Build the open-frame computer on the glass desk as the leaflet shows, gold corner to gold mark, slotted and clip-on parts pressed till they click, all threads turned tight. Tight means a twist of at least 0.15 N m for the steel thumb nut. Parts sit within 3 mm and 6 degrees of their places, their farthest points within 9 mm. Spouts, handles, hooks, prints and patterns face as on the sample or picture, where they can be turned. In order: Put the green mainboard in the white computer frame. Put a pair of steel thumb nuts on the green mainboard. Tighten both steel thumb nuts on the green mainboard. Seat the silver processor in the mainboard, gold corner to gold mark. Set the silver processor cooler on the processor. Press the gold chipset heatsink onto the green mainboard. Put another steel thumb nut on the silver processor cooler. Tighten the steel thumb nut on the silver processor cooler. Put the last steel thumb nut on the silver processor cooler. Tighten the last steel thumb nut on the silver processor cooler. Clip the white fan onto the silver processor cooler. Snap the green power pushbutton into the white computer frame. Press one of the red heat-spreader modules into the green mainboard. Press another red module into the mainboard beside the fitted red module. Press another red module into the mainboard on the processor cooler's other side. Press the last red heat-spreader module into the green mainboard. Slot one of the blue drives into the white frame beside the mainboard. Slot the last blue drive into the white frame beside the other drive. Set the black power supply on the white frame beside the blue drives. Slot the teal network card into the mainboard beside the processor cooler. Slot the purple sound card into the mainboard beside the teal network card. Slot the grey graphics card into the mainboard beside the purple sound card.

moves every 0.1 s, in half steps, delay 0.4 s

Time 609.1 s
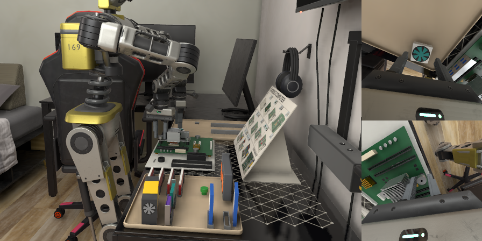C515 R484606586500600500402500518029e507518526 L503607639500600500518500402067e478509691

hold
hold
hold
hold
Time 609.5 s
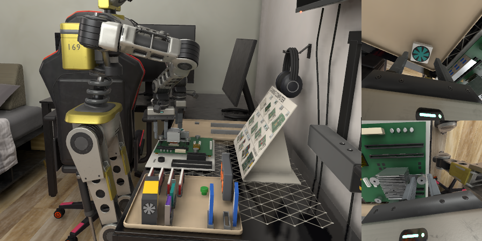C515 R484606586500600500401500489029e507516528 L503607639500600500518500402067e478509691

hold
R500500500500546500500
R500500500500594500500e497520488
R500500500500612500500
R500500500500612500500
R500500500500612500500
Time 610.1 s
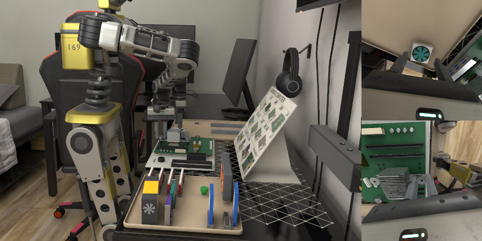C515 R484606586500600500400500493021e507516528 L503607639500600500518500402067e478509691

R500500500500612500500
R500500500500612500500
R500500500500614500500
R500500500500614500500
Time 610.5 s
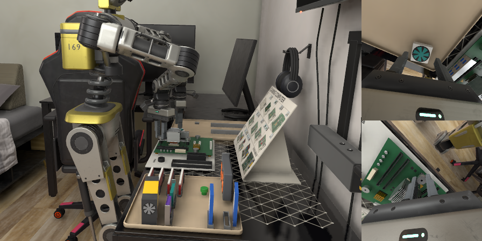C515 R484606586500600500427500568021e506522525 L503607639500600500518500402067e478509691

R500500500500612500500
R500500500500612500500e485532487
R500500502500612500500
R500500502500612500500
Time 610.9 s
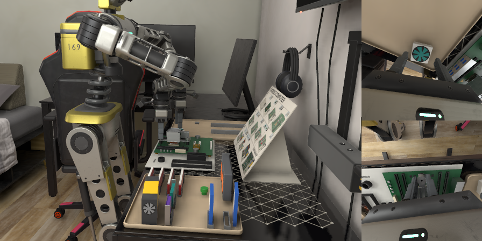C515 R484606586500600500502500600021e504530521 L503607639500600500518500402067e478509691

R500500502500612500500
R500500502500614500500
R500500502500614500500
R500500502500612500500
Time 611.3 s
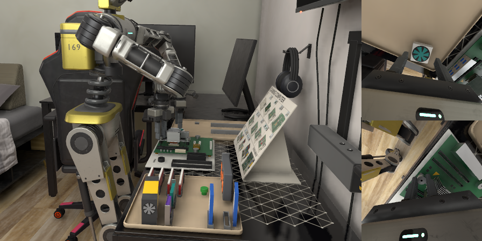C515 R484606586500600500575500566021e500537517 L503607639500600500518500402067e478509691

R500500502500612500500
R500500502500612500500e468534498
R500500502500612500500
R500500502500612500500
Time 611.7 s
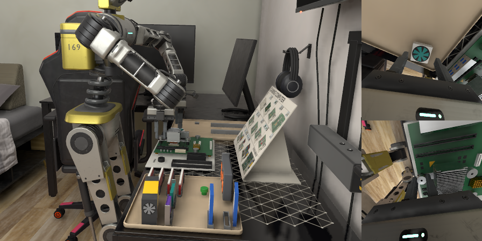C515 R484606586500600500599500488021e494546515 L503607639500600500518500402067e478509692

R500500502500612500500
R500500502500612500500
R500500502500612500500e455532509
R500500500500612500500
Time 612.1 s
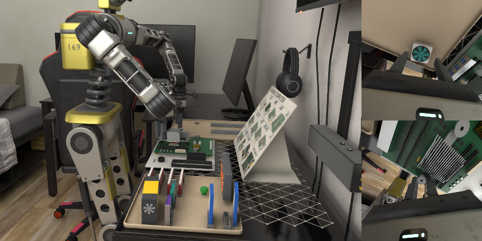C515 R484606586500600500558500419021e487554514 L503607639500600500518500402067e478509692

R500500500500612500500
R500500500500612500500
R500500500500608500500e449524518
R500500500500584500500
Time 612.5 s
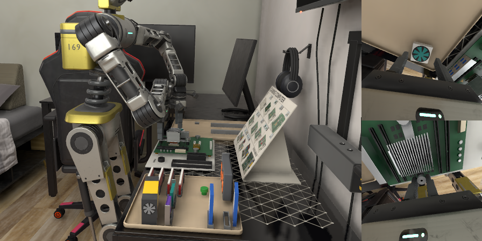C515 R484606586500600500479500402021e477562515 L503607639500600500518500402067e478509692

R500500500500554500510
R500500500500526500508
hold
hold
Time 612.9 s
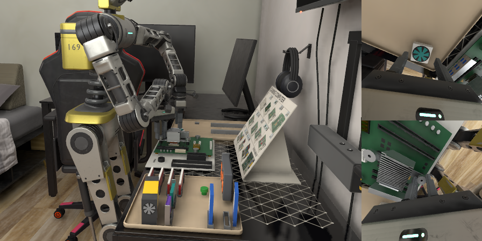C515 R484607586500600500415500447021e465568518 L503607639500600500518500402067e478509692

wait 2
R500500500500456500500
R500500500500412500500
R502500500500394500500e560474480
R500500500500394502500
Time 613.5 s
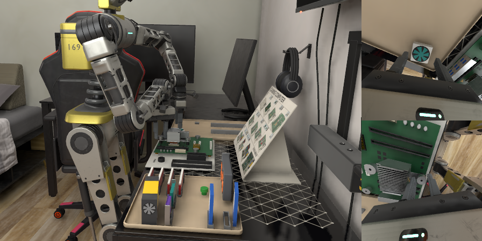C515 R484606586500600500407500463029e461570520 L503607639500600500518500402067e478509691

R500500500500394502500
R500500500500394500500
R500500500500394500500e551464492
R500498500500394500500
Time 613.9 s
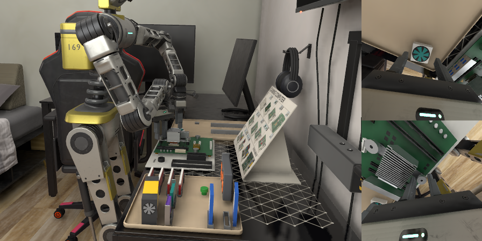C515 R484606586501600500438501422029e469567517 L503607639500600500518500402067e478509691

R500500500500394500500
R498500500500394500500
R500500500500394500500
R500498500500394502500
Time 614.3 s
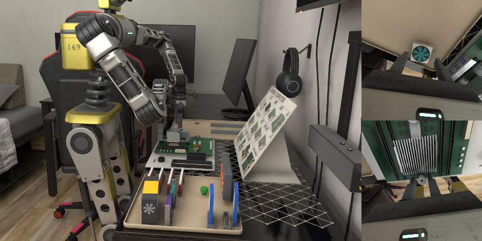C515 R484607586500600500512500401029e480560515 L503607639500600500518500402067e478509692

R500498500500394500500e540458507
R502500502500394500500
R502500500500392500500
R500500500500392500500
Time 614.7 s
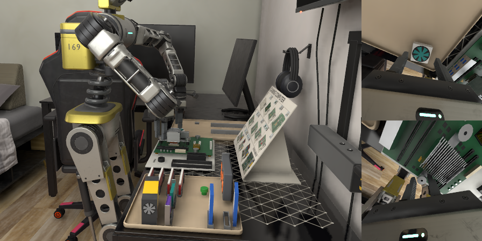C515 R484607586501600500579500439029e489552514 L503607639500600500518500402067e478509691

R502498502500394500500
R502500502500394500500
R500500500500394500500
R498500500500394500500
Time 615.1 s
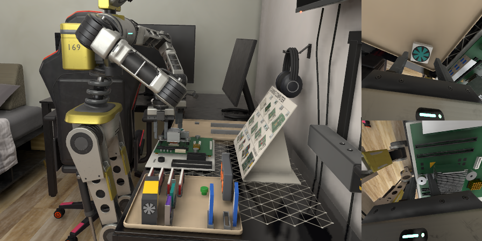C515 R484607586500600500599500513029e496544515 L503607639500600500518500402067e478509692

R500500500500394500500
R500500500500392500500
R500500500500392500500
R500500500500394500500e515460517
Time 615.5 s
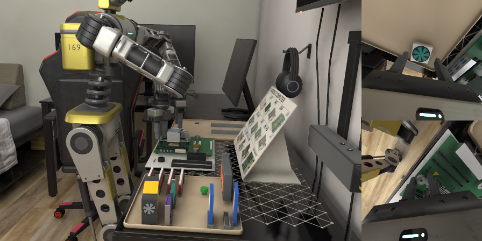C515 R484606586500600500560500580029e501536518 L503607639500600500518500402067e478509692

R500498500500394500500
R500498500500394500500
R500500500500394500500
R500500500500400502500
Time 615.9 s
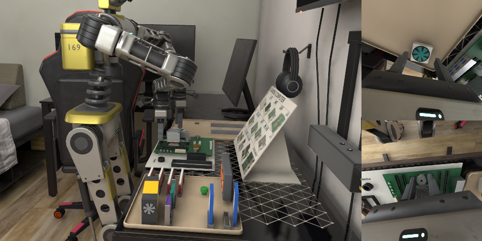C515 R484607586500600500485500599029e504529521 L503607639500600500518500402067e478509692

R500500500500436500500
hold
hold
R502500500500500500471
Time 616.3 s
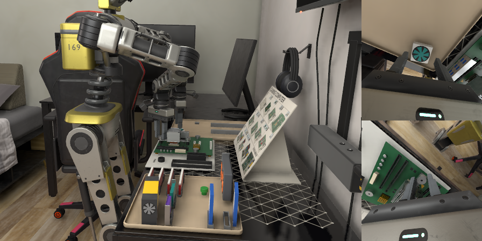C515 R484606586500600500419500559029e507521525 L503607639500600500518500402067e478509692

hold
hold
hold
hold
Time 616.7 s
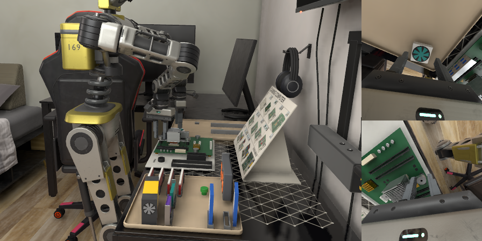C515 R484606586500600500406500534029e507519526 L503607639500600500518500402067e478509692

hold
R500500500500546500500 L500508502
R500500500500590500500 L500518502
R500500500500606500500 L500530502
R500500500500608500500 L500534502
R500500500500608500500 L500528502
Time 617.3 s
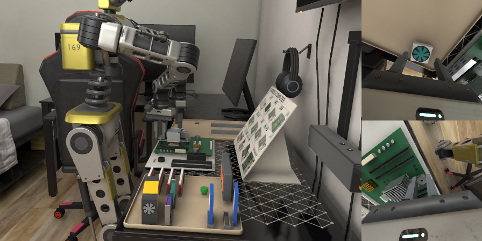C515 R484606586500600500406500534021e507519526 L503607639500600500518500402067e478509692

R500500500500608500500 L500518502502500500460
R500500500500608500500e489528485 L500508500502500500460
R500500500500608500500 L500502500500500500460
R500500500500608500500 L500502500500500500490
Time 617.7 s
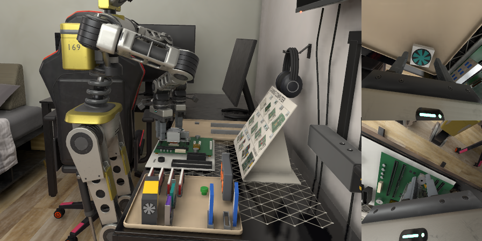C515 R484606586500600500452500588021e506525523 L503613640500600500518500402067e480511690

R500500500500610500500 L500502500500500500490
R500500500500608500500 L500502500500500500490
R500500500500608500500
R500500500500608500500
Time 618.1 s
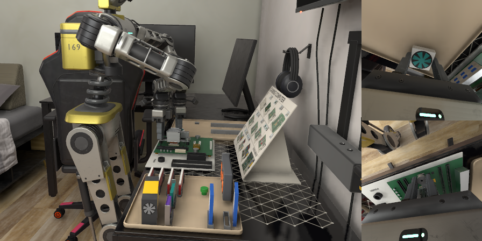C515 R484606586500600500530500595021e503532519 L503615640500600500518500402052e481512689

R500500500500608500500
R500500500500608500500
R500498500500608500500e472534494
R500498500500608500500
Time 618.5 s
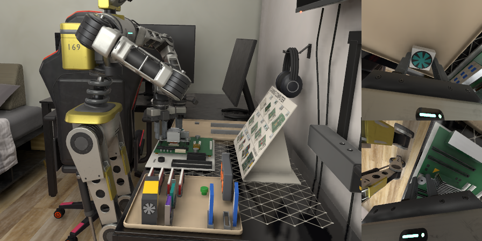C515 R484607586500600500590500545021e498541516 L503615640500600500517500402052e481512689

R500498500500608500500
R500498500500608500500
R500498500500610500500
R500498500500610500500e462532503
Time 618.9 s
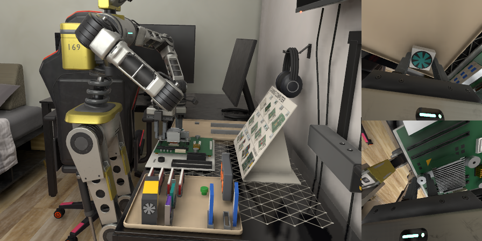C515 R484607586500600500594500466021e492549515 L503615640500600500518500402052e481512689

R500498500500604500500
R500498500500568500500
R500500500500528500500
R502500500
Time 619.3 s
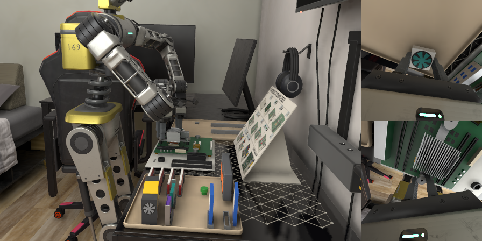C515 R484607586500600500542500409021e484557514 L503615640500600500518500402052e481512689

hold
R502500500500508500500
R502500500500538500500
R500500500500572500500
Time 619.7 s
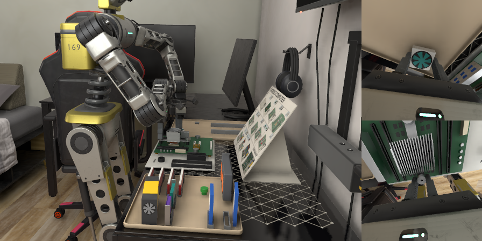C515 R484607586500600500494500400021e478561515 L503615640500600500518500402052e481512689

R500500500500592500500
R500500500500590500500e461522511
R500500500500558500500
R500500500500526500500
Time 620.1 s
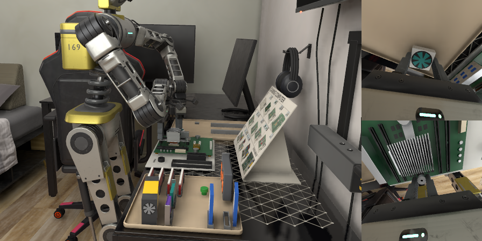C515 R484607586500600500484500401020e477562515 L503615640500600500518500402052e481512689

hold
hold
R500500500500508500510
hold
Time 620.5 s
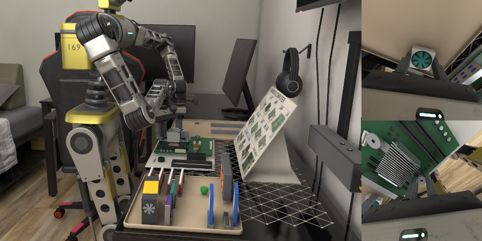C515 R484607586500600500437500423020e470566517 L503615640500600500518500402052e481512689

hold
hold
R500496502
R500486502
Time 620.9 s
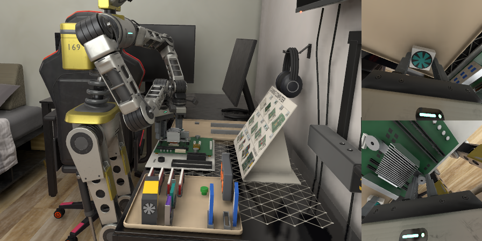C515 R484606586500600500434500424026e470566517 L503615640500600500518500402052e481512689

R500470500 L500500500
R500446500e520488507 L500488500
R502426496500498500500e542476505 L498472500
R510432477500496500500e555466484 L498450494500502500500
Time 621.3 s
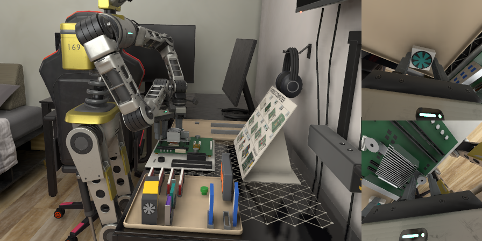C515 R484606586500600500433500426030e469567517 L503615640500600500518500402052e481512689

R517452453500492500507e559460454 L499436484
R527482424500486500500e560448412 L499438456500506500500
R535506400500482500500e557430380 L495448427500510500500
R540518387498480502500e533430370 L493460405500514500500
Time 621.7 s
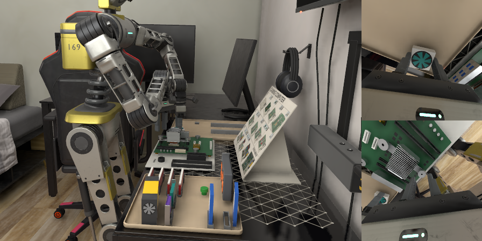C515 R484595586500600500433500426030e474564518 L503612640500600500518500402052e480511690

R542520385500480502500e498446380 L491468393500516500500
R542520387500480502500e474458388 L492472387500516502500
R542520387500480500500e463460397 L492472385500516502500
R542520387500480500500 L492472387500514500500
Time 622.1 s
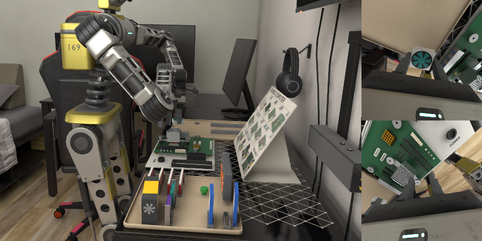C515 R490590571501600500440501420037e487553501 L502599631500600500513500401052e482508689

R542520385500480500500 L492474391498514500500
R542520385500480500500 L492486407498514500500
R542520387498480500500 L493502427500510500500
R542520387498480500500 L497512458500506500500
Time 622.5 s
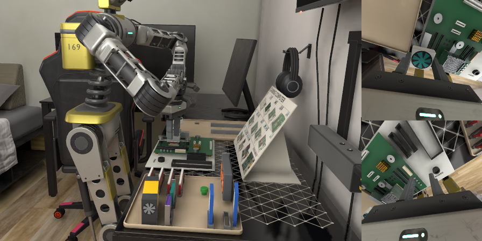C515 R499594546500600500453500412037e483542476 L501593607500600501501501400052e501510673

R542520387500480500500 L499516484
R540520387500480500500 L500512498
R542520387500480498500
R540520389500480498500
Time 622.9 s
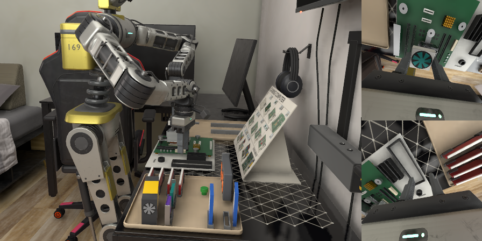C515 R508599522500600500467500406037e473533460 L499590587500600501492501400052e512513654

R535518398498480500500 L500500500
R527512424498486500500
R519508451500492500500
R510504477500496500500
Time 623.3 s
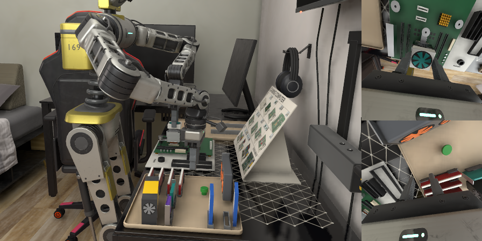C515 R517603497500600500480500402037e465527452 L499592585500600500491500400052e512514652

hold
hold
hold
hold
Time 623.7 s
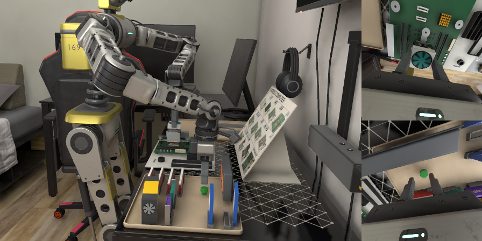C515 R523606480500600500491500400037e463525450 L499592585500600500491500400052e512514652

R498508502 L500504500
R496518502 L498508502500498500500
R496528500 L498512502
R498532500 L498512502
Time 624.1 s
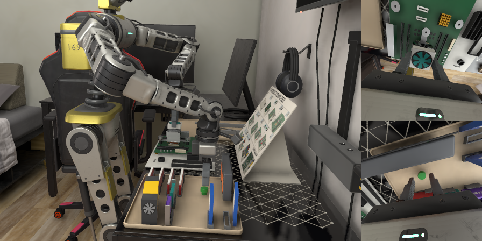C515 R524606479500600500491500400037e463525450 L499592585500600500491500400052e512514652

R498526500 L500510500
R498516500500500500463 L500510500
L498508500
R500502500 L500506500
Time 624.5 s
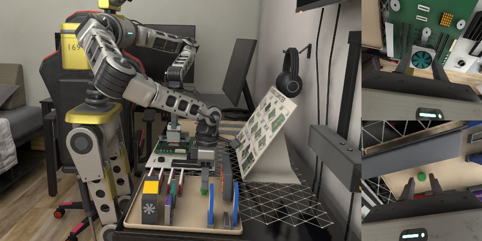C515 R523610479500600500491500400037e463526451 L499594585500600500492500400052e512515652

hold
hold
hold
hold
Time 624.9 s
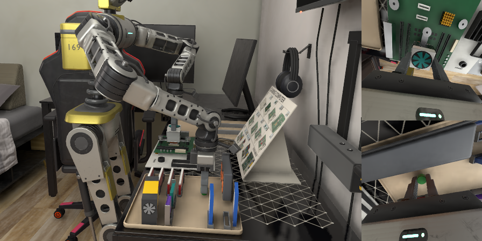C515 R523613479500600500492500400022e464528452 L498596585500600500492500400052e512517651

hold
L500506500
L500512500
L500518500
L500526500500500500500
L500532500
L500536500
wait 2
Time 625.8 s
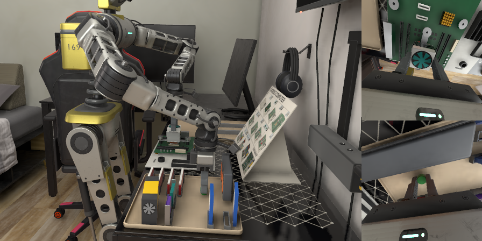C515 R523613479500600500491500400022e464528452 L498596585500600500492500400052e512517652

L500538500
L500542500
hold
L500546500
hold
hold
L504502500
R502502500
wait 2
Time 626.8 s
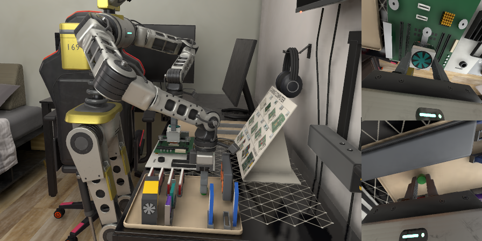C515 R523613479500600500491500400022e464528452 L498596585500600500492500400052e512517652

hold
L504500498
R502502500 L504498498
hold
